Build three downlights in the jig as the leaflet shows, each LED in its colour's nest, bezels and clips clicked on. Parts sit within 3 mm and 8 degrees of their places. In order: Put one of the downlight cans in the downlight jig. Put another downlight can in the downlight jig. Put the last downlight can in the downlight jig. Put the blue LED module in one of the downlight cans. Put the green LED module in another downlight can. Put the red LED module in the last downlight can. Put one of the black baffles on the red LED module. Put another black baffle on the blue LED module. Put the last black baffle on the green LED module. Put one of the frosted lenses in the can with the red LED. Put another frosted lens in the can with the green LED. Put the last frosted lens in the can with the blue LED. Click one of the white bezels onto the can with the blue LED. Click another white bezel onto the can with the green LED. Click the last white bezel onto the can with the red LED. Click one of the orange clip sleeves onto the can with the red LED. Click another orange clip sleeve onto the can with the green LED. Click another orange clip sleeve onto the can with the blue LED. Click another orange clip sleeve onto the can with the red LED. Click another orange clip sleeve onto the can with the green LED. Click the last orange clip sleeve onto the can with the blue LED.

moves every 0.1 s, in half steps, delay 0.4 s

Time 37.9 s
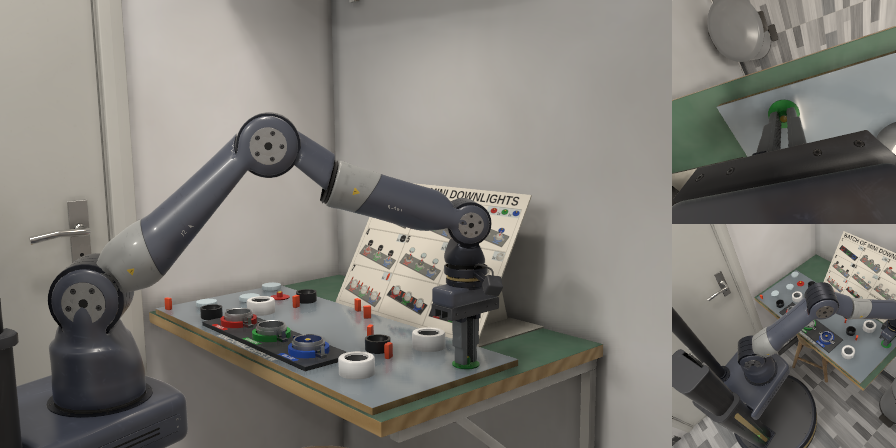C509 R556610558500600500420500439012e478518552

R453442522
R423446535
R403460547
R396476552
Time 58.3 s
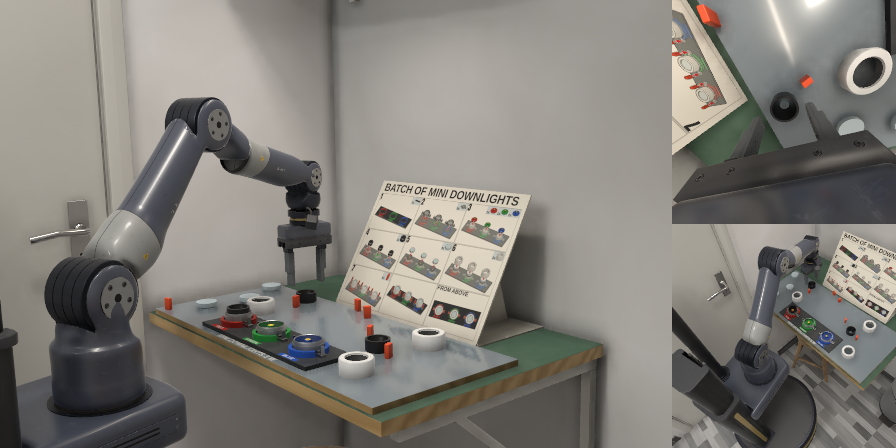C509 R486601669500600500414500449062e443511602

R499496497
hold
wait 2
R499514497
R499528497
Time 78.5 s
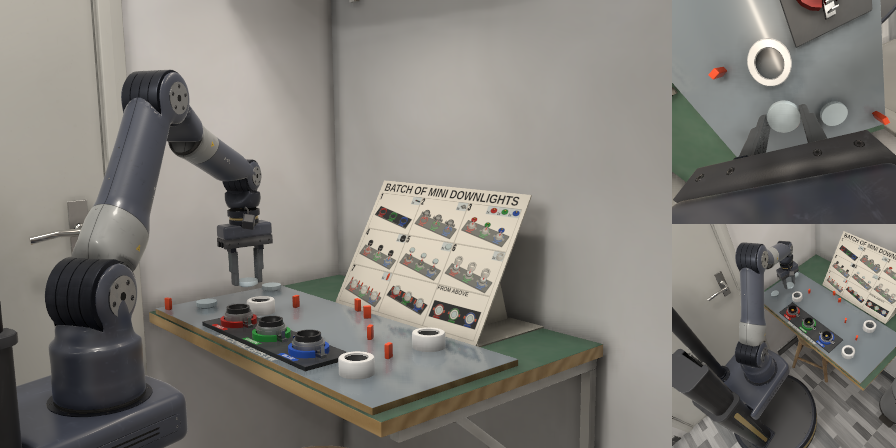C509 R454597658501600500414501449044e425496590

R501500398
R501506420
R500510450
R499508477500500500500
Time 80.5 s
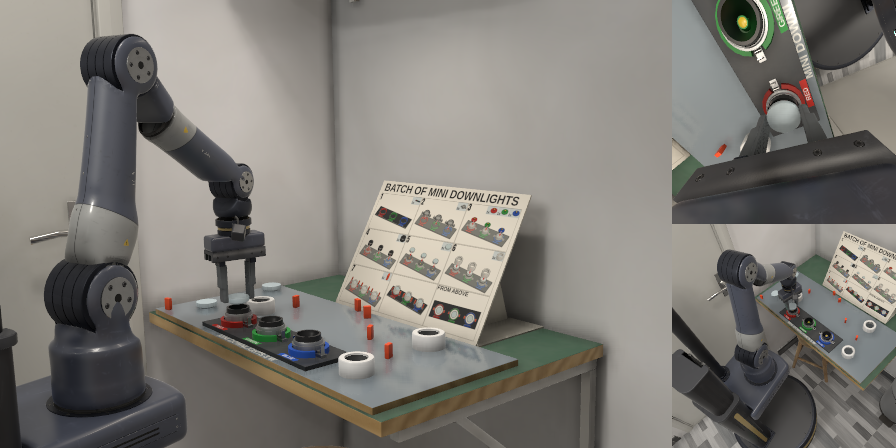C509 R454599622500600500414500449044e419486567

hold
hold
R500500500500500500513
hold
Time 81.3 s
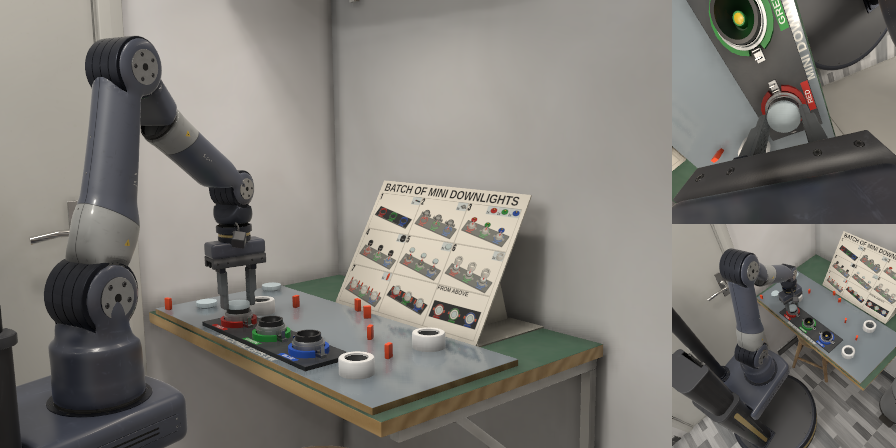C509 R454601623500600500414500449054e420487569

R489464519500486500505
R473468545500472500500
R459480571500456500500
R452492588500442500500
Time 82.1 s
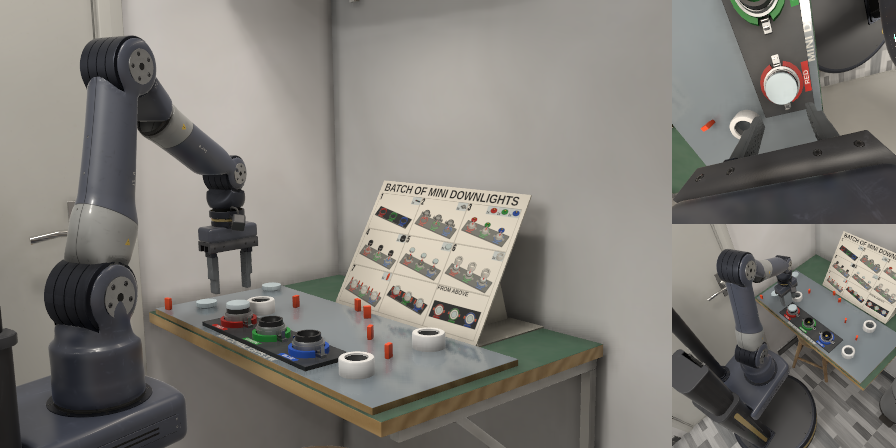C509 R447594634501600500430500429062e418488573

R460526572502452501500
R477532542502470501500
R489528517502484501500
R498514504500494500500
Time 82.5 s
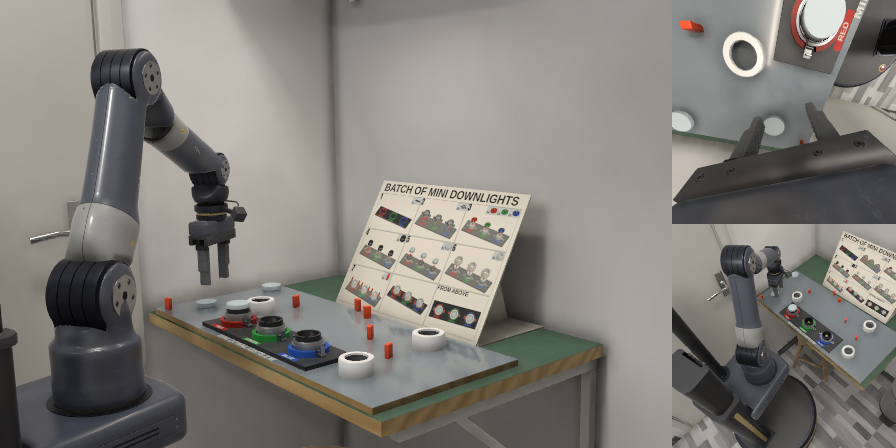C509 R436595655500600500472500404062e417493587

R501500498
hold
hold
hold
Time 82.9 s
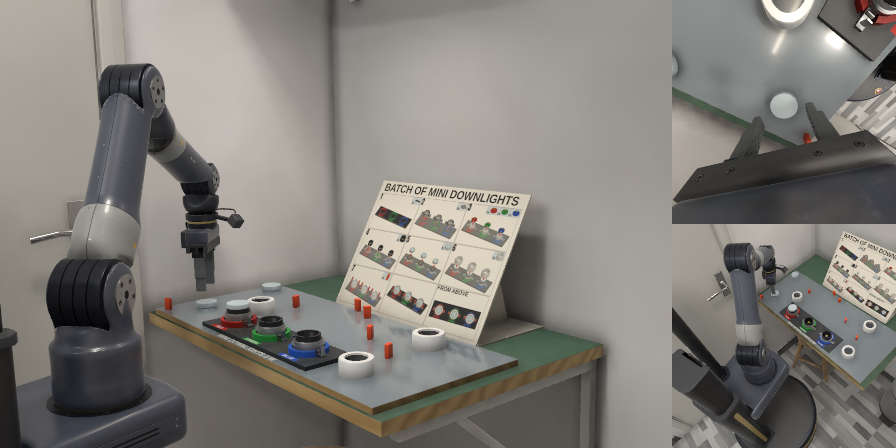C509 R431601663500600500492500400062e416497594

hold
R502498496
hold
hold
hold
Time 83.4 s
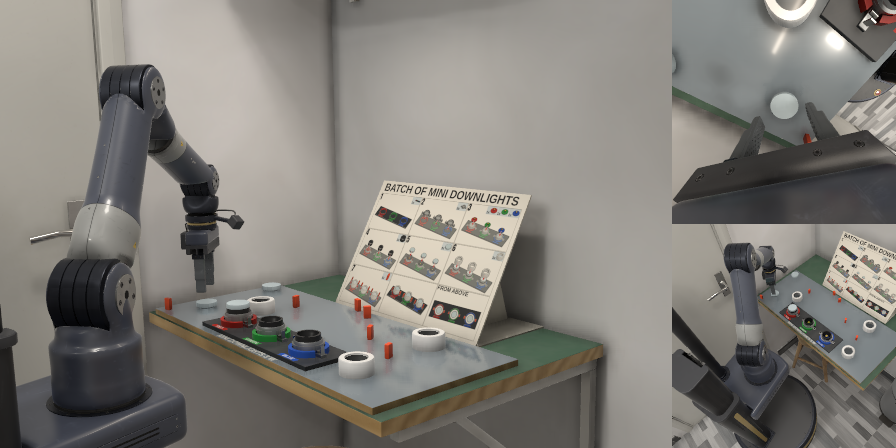C509 R431601663500600500492500400062e416496594

R499518497
R500538496
R502546496
R501538498
R501520498
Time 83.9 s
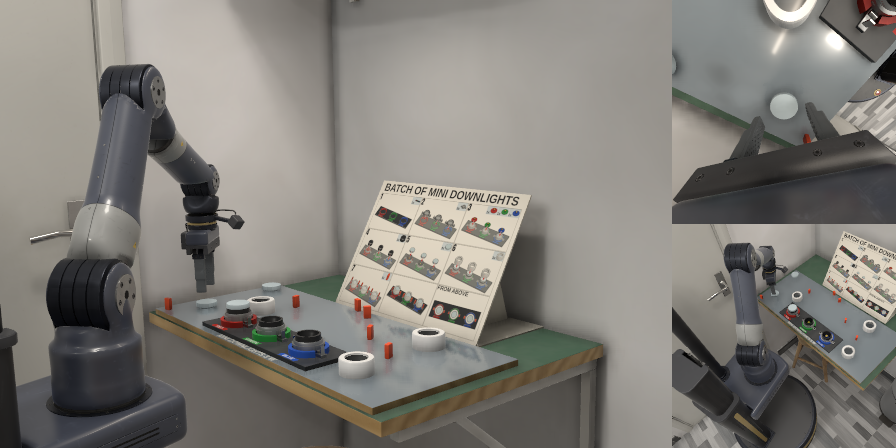C509 R431602663500600500492500400062e417497594

hold
R501498498
R501498498502500501460
R499500497502500501460
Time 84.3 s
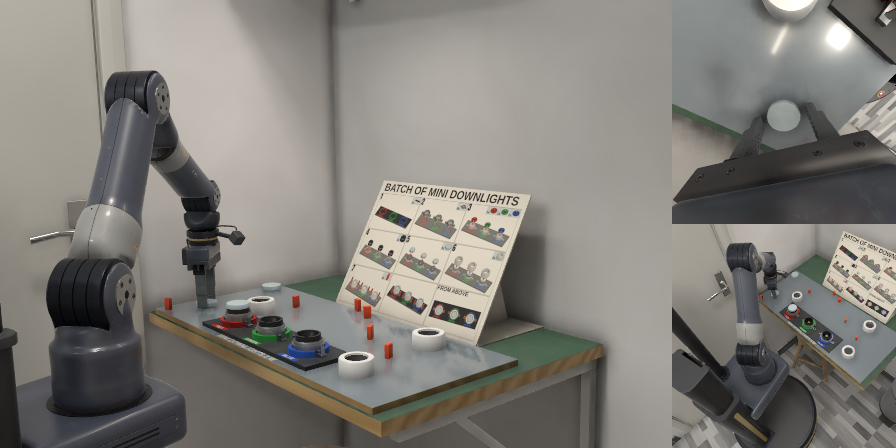C509 R431610663500600500492500400062e417499598

R499498497500500500460
hold
hold
R501500498
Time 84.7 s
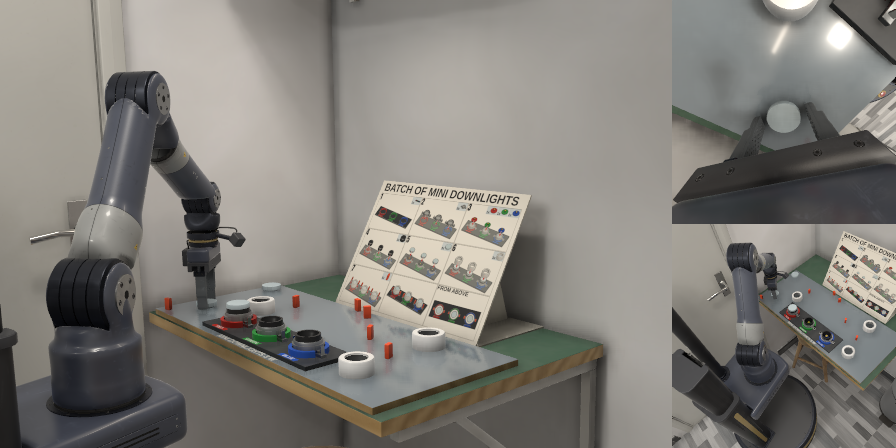C509 R431610663500600500492500400062e418499598

R501500498500500500460
R501498498500500500460
R501498498500500500490
R501498498500500500490
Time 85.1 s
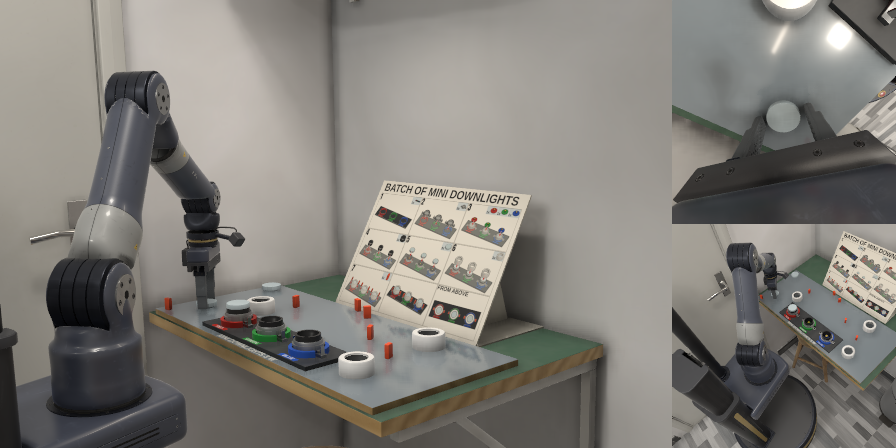C509 R431610663500600500492500400048e417499598

R501498498500500500490
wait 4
R503476495
R508452486
R523438462
R538440434
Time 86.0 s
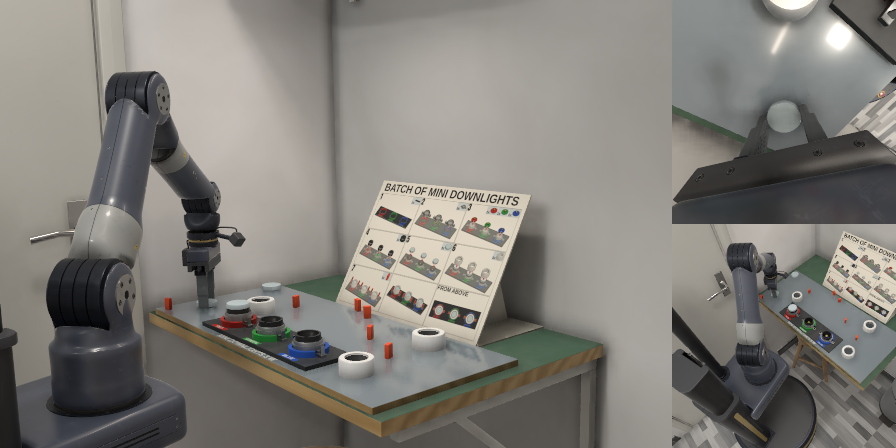C509 R431610663500600500492500400044e418499598

R552454414
R557470406500500500500
R559484405
R561492401
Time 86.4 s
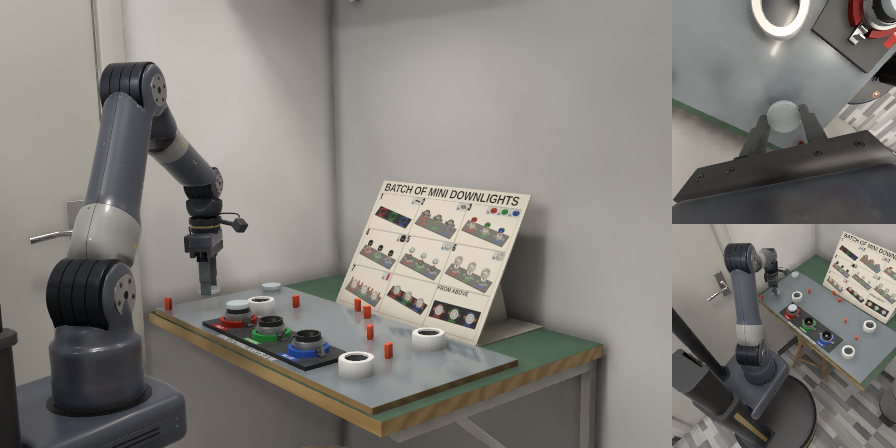C509 R436599655500600500492500400044e418493587

R562498400
R562498400
R561500401
R560500403
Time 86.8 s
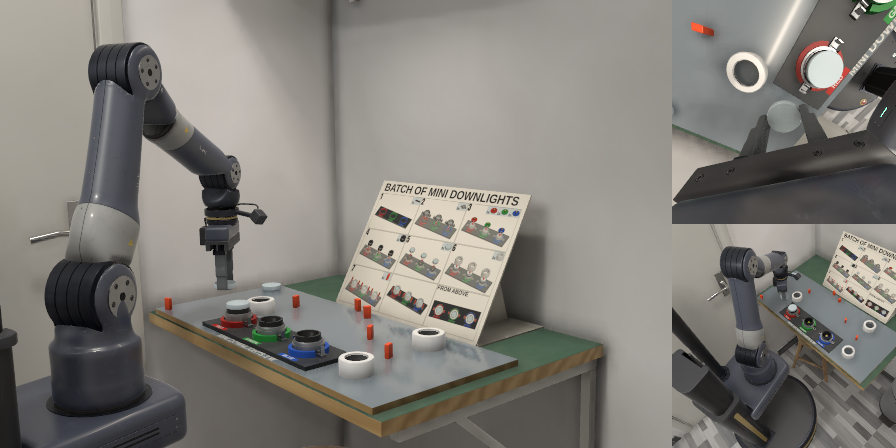C509 R449595635500600500492500400044e419488572

R561500406
R556502410
R542506432
R529512456
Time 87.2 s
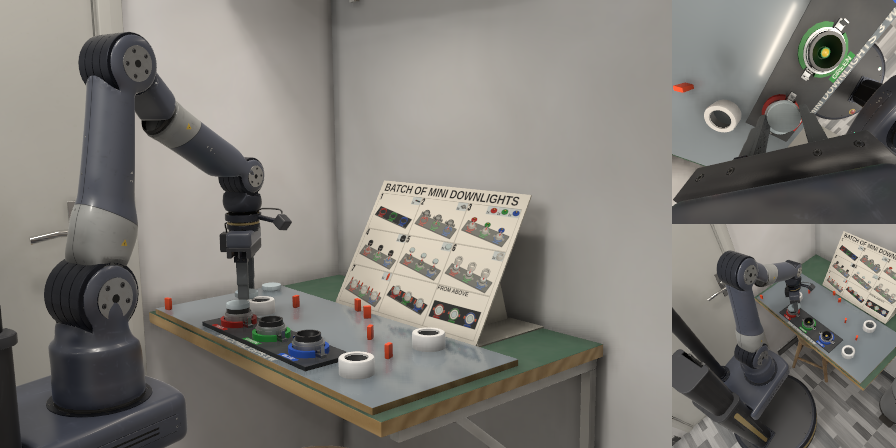C509 R462594614500600501492501400044e419485562

R514510478
hold
hold
hold
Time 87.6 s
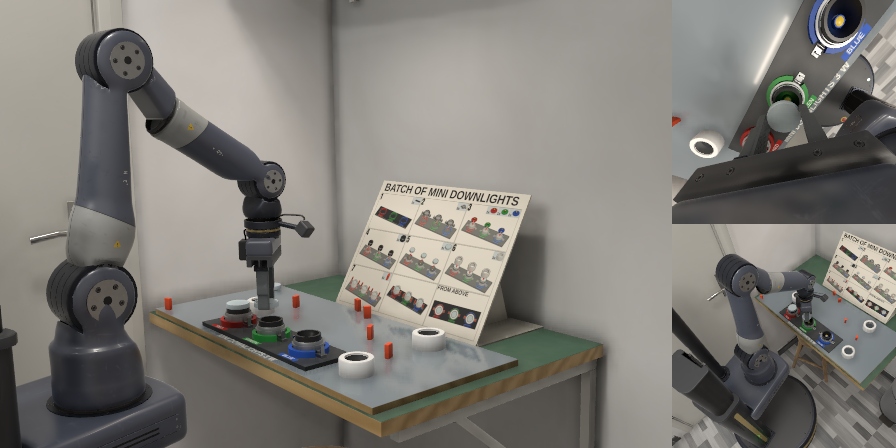C509 R471596599500600500492500400044e420485558

hold
hold
R501500503
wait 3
R498508499
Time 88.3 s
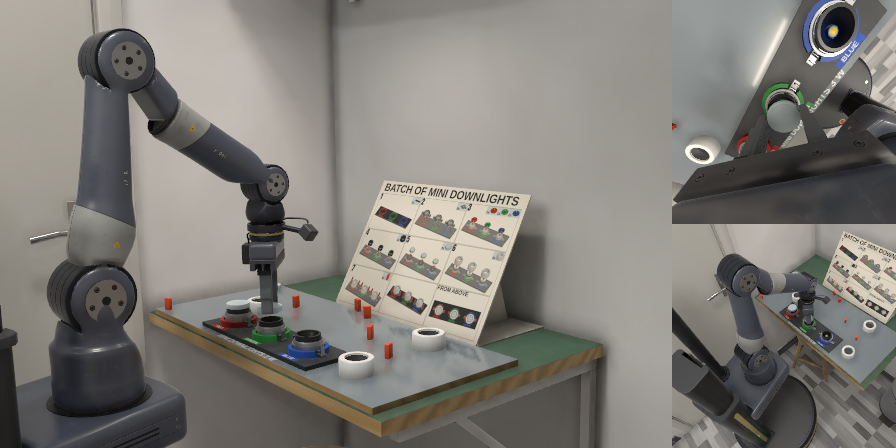C509 R472596598500600500492500400044e420485558

R498514499
R501516498
R501512498
R500510500
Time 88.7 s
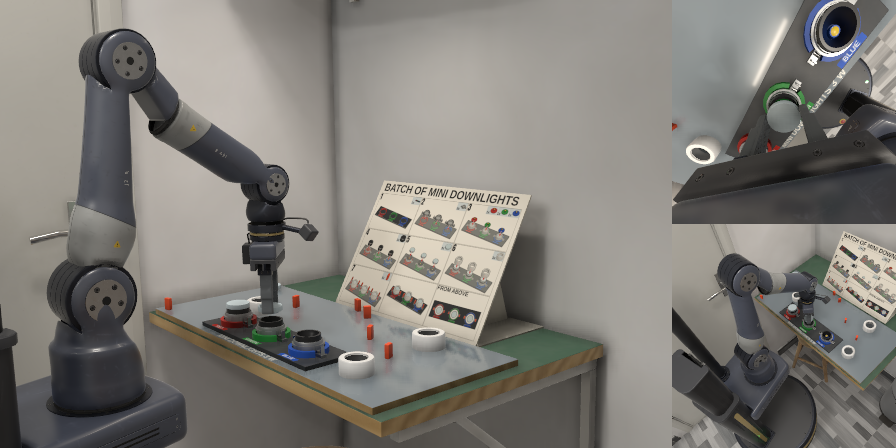C509 R472597599500600500492500400044e421485558

R500508500
R500506500
hold
hold
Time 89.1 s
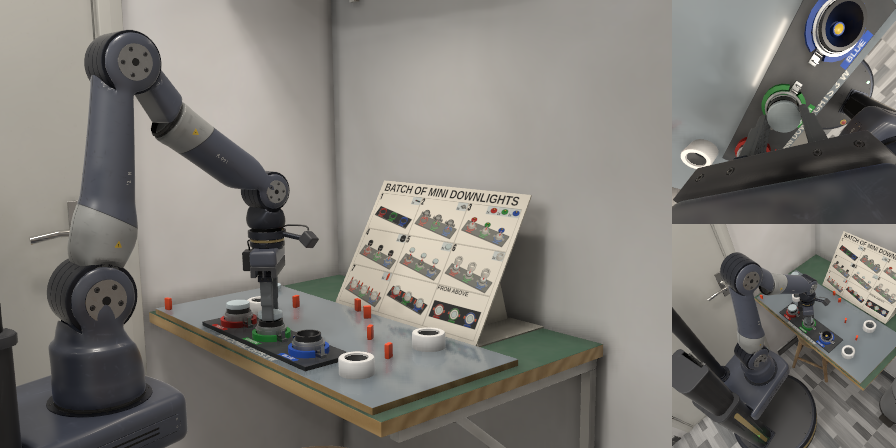C509 R472600599500600500492500400044e422485560

R501498498500500500513
hold
hold
R500500500
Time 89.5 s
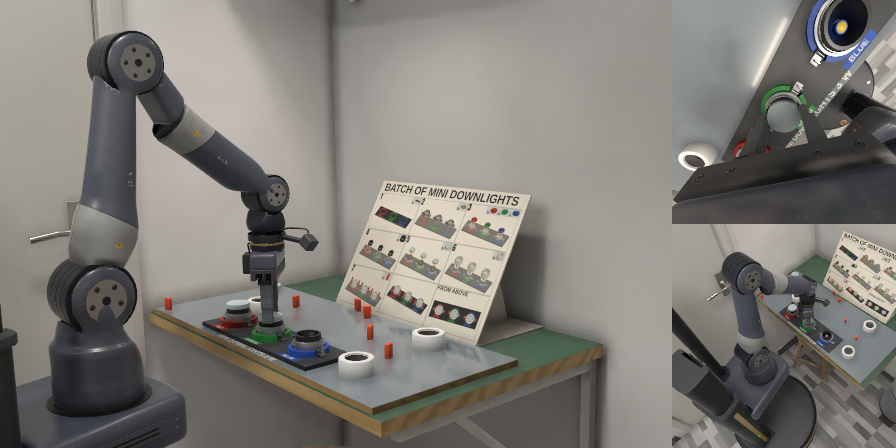C509 R472601599500600500492500400044e423486560

R500496500
R499480502500498500500
R499466511500496500505
R496466541500492500500
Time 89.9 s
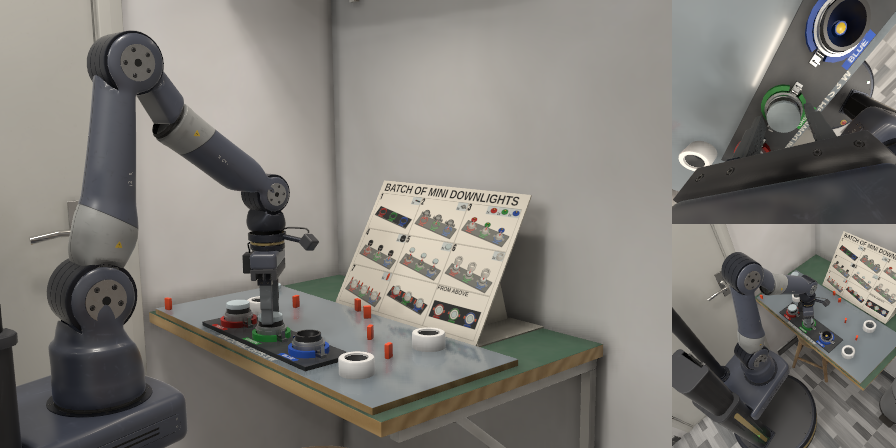C509 R472601599500600500492500400057e423486560

R493474574500488500500
R493486599500482500500
R492496610502478501500
R491500616502476501500
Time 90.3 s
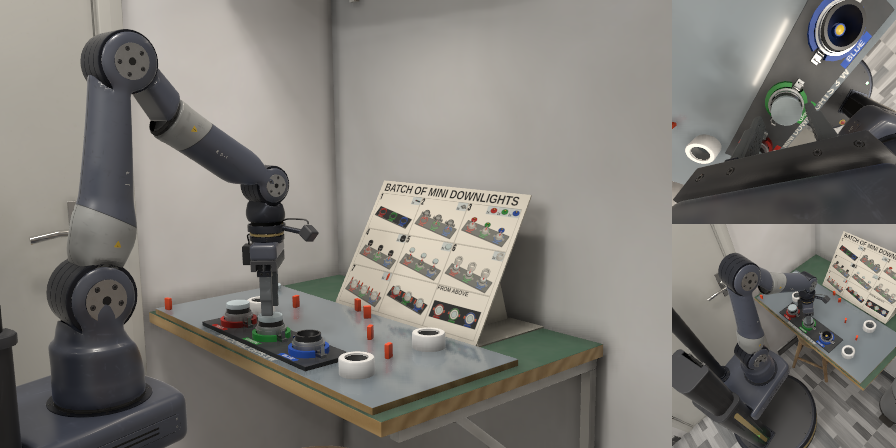C509 R472595602500600500495500400062e421485559

R491500612500476500500
R491500616500474500500
R490500613502474501500
R491500612502474501500
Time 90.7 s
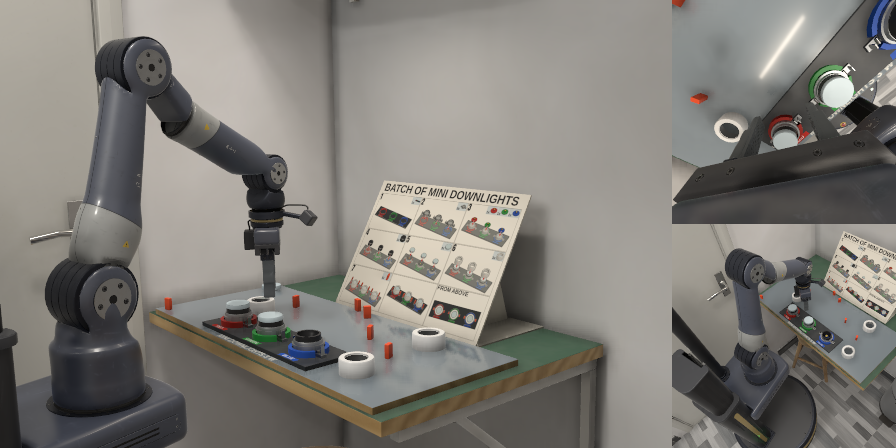C509 R470593625500600500510500401062e425488571

R493500612502474501500
R493500612503474499500
R490500613503474499500
R491498612500476500500
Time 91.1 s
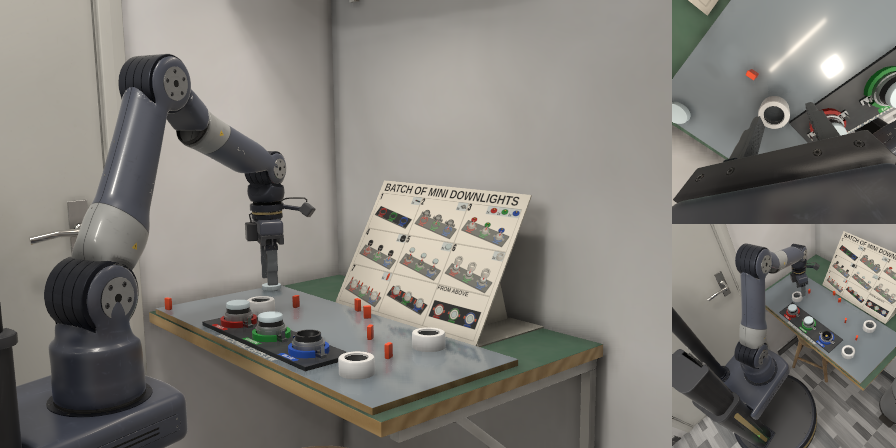C509 R468593650500600499530499405062e430495586

R492500614500478500500
R491510607502480501500
R492520598503480499500
R495530568503486499500
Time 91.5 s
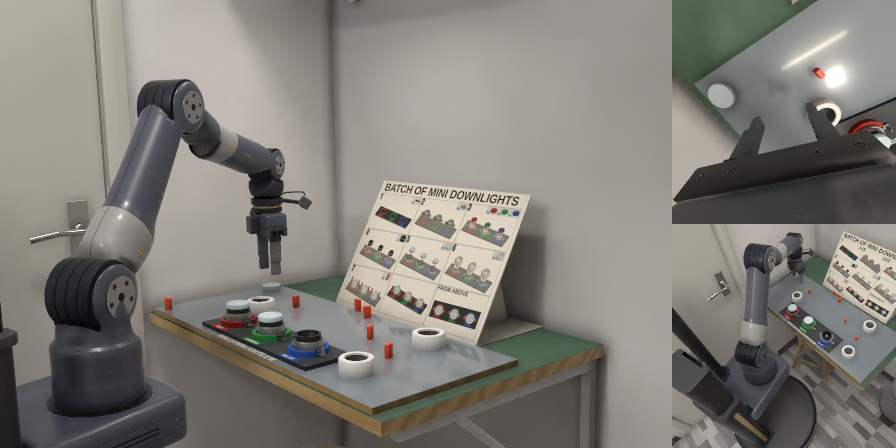C509 R465593675500600499547499412062e432507603

R499532536503492499500
R500518512
R501504503
R501498498
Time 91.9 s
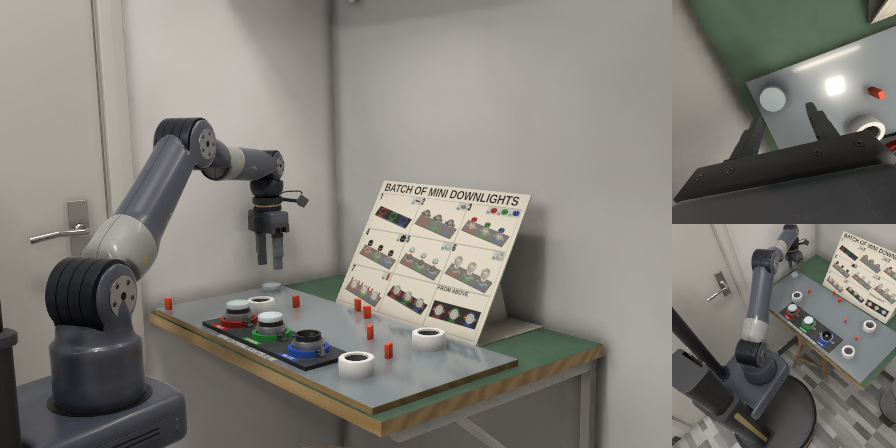C509 R463598696500600499559499419062e434523618

hold
R502500496
R501518498
R501536498
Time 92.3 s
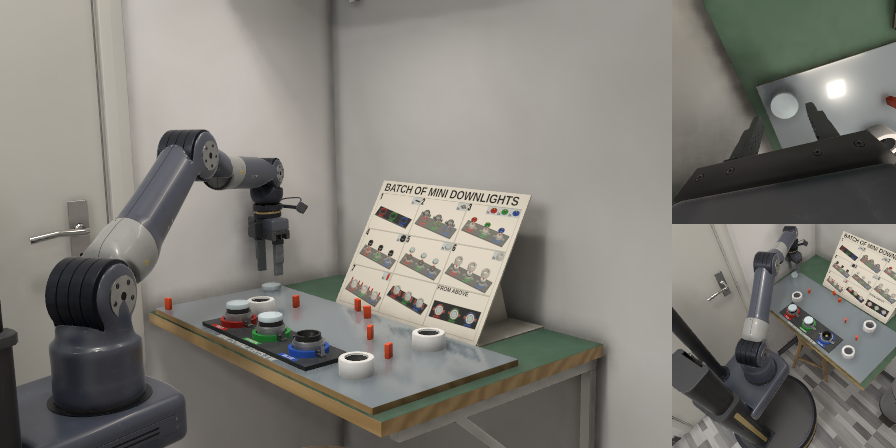C509 R464601697500600500560500420062e434526620

R502542496
R502534496
R501520498
hold
R499498497
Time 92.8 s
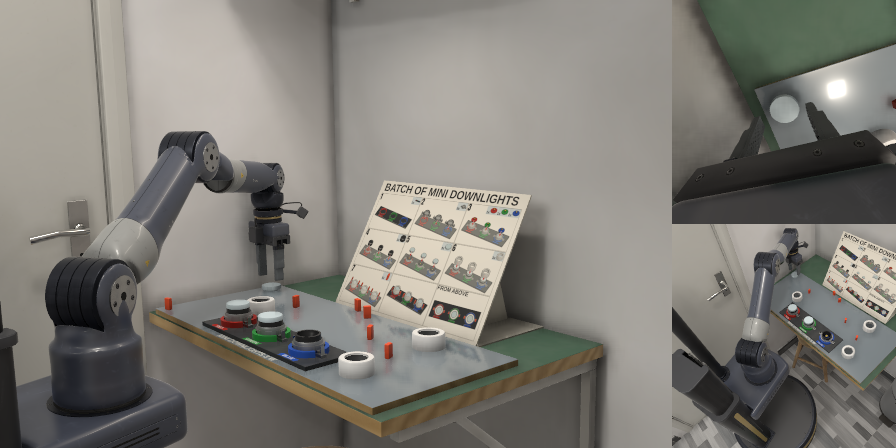C509 R464606698500600500560500420062e435528621

R499498497500500500460
R499498497500500500460
R501498498500500500460
R501498498500500500460
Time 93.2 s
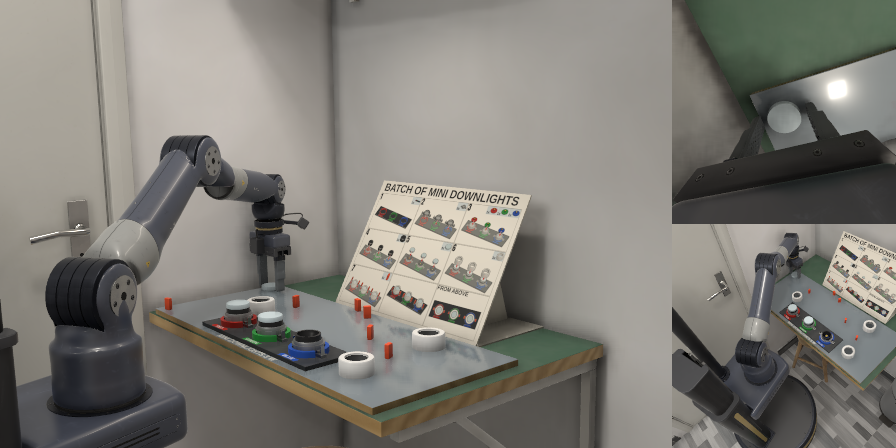C509 R464610698500600500560500420062e435529621

R502498496500500500490
R499498497500500500490
R499498497500500500490
hold
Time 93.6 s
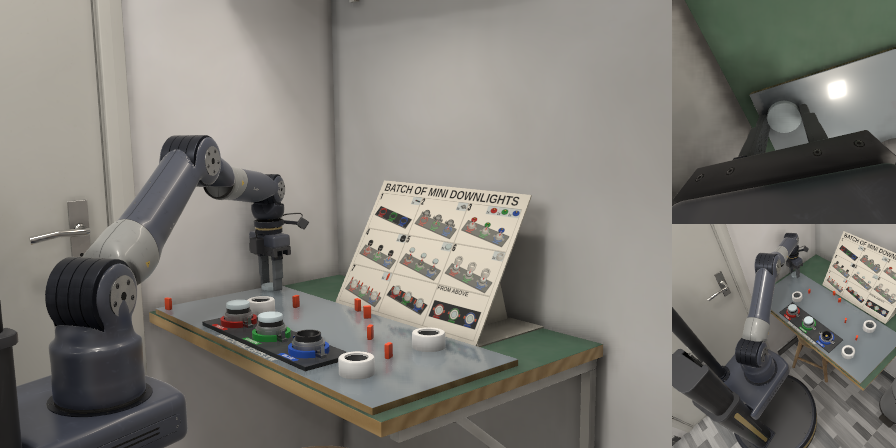C509 R464610698500600500560500420044e435529621

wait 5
R500496496
hold
hold
hold
R502472492
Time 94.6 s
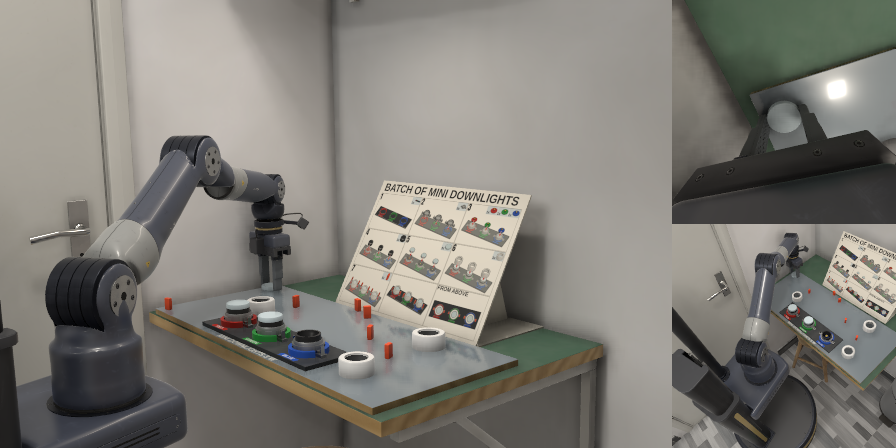C509 R464610697500600500560500420044e435529621

R504446480
R511432447
R519438412
R522452389
R525472381
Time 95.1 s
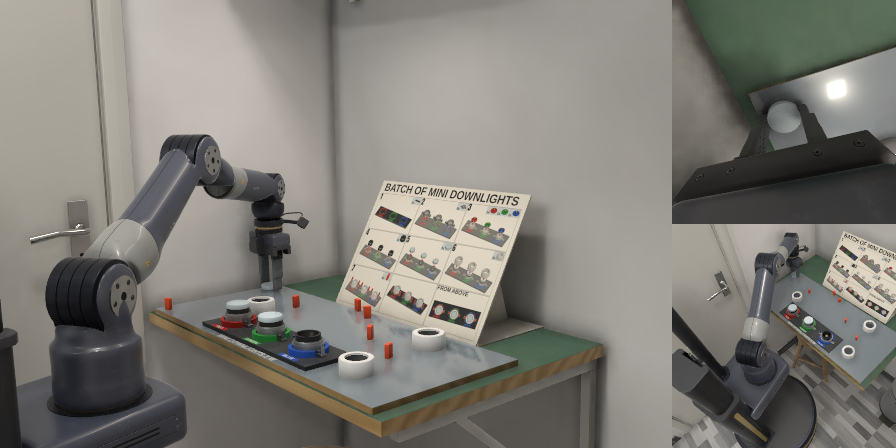C509 R464606696500600500560500420044e434525619

R526486375
R526494375
R525498377
R526498375
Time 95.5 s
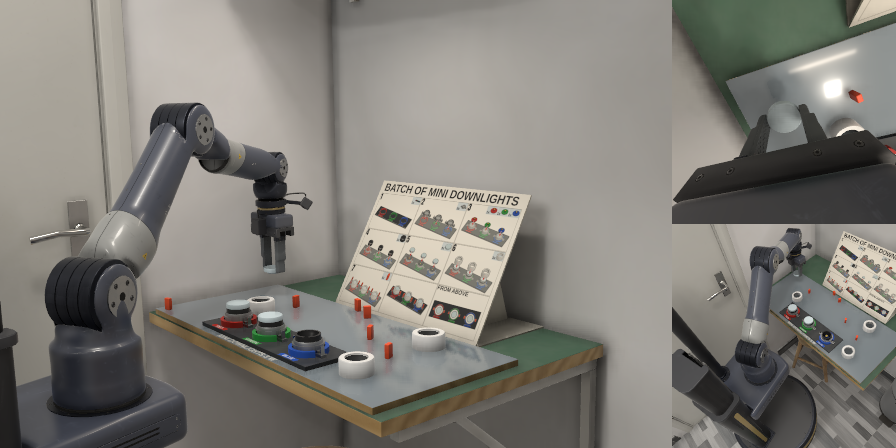C509 R468595678500600500560500420044e434507603

R525498372
R525498377
R526498375
R526498378
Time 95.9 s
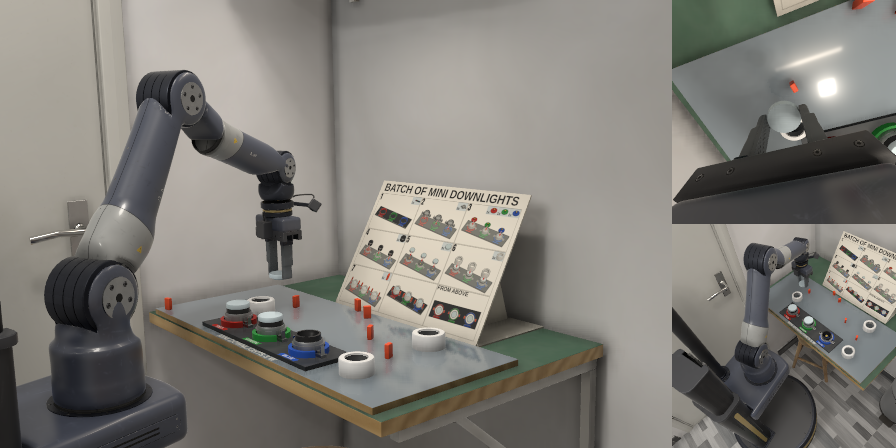C509 R474594651500600500560500420044e433496586

R526500375
R526500379
R526498378
R526498378
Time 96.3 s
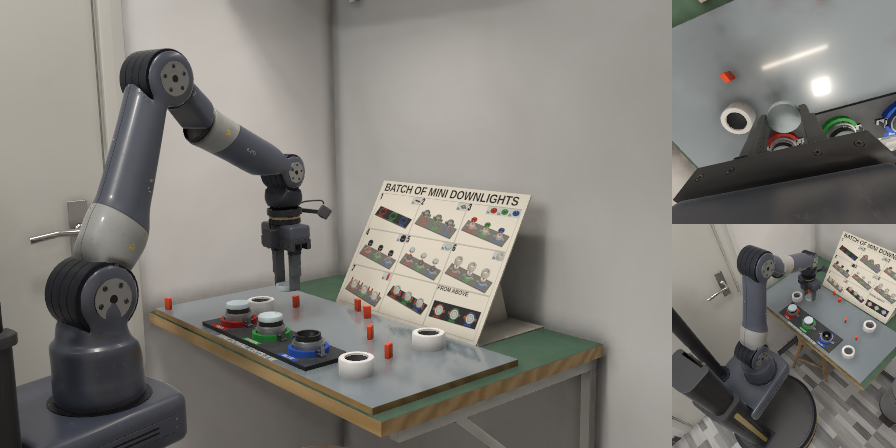C509 R479594624500600500560500420044e430489571

R526500379
R524500386
R520506410
R515510440
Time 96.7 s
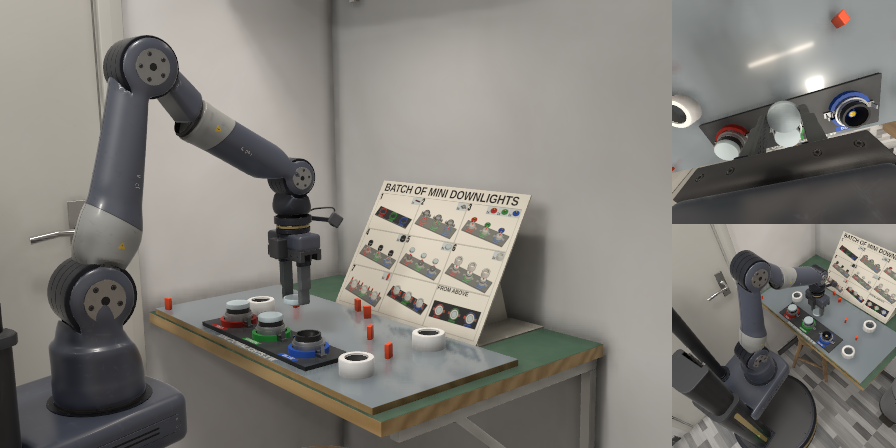C509 R485594598500600501560500420044e427486559

R508508473
R502504492
R500500500
hold
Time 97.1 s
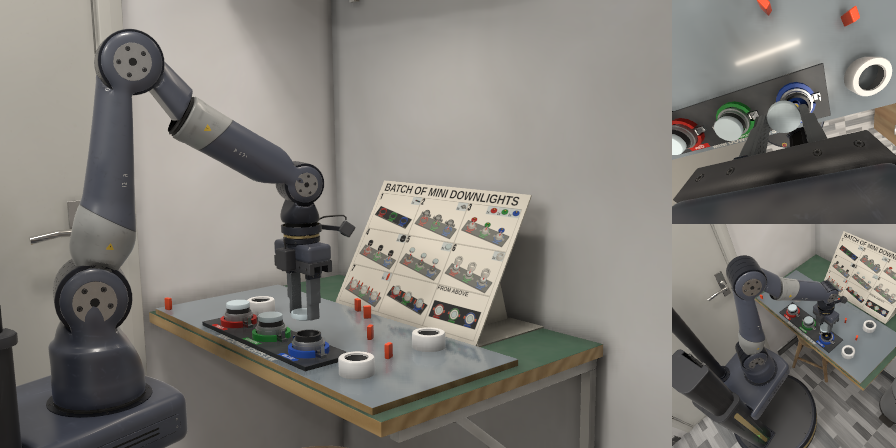C509 R489595576500600500560500420044e426486554

hold
hold
R502500501
hold
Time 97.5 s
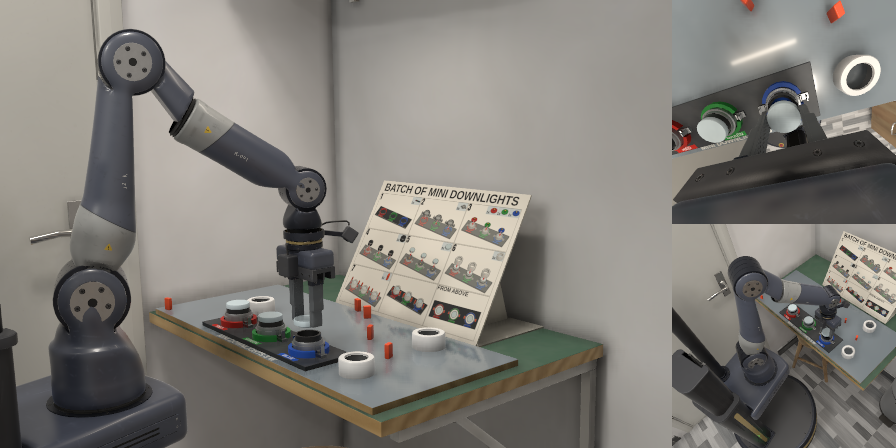C509 R490596574501600500560500420044e426486554

hold
R499500502
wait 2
R500508500502500501500
R500516500
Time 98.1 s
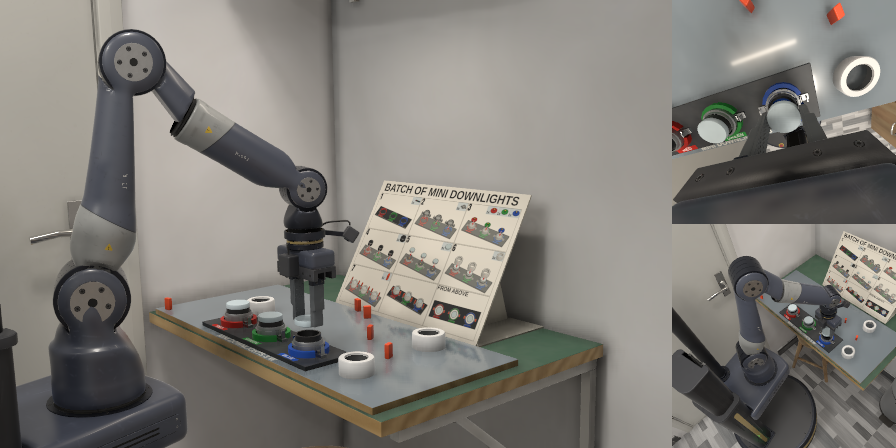C509 R490596574501600500560500420044e427486554

R500518500
R498514499
R498510499
R500508500
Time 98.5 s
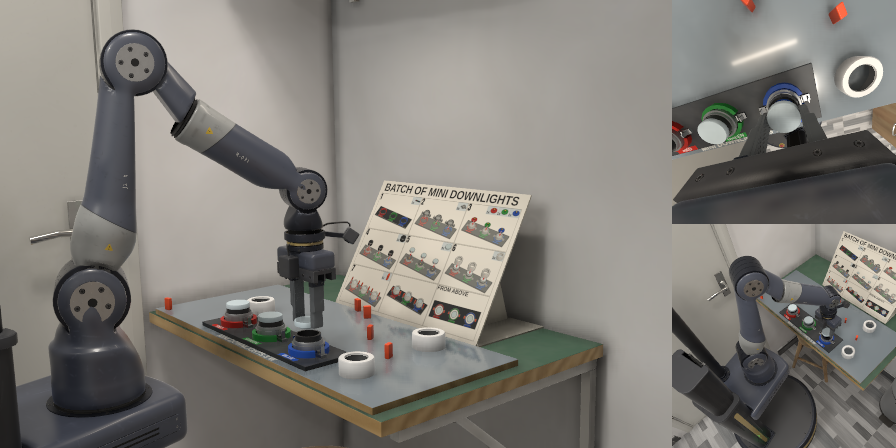C509 R490598575500600501560500420044e428486554

hold
hold
hold
R500500500500500500513
